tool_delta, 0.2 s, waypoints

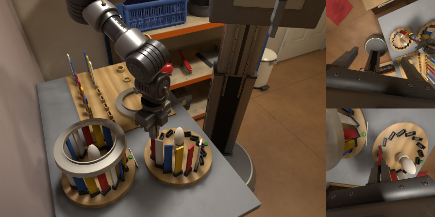R -28 585 506, -1 100 0, 65 0 76, 5. L 288 214 460, 0 100 0, -99 0 14, 110. Base. Camera 759, 0 68 73, 100 0 0

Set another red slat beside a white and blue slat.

R499500505500500500495 L500500500 B500500500
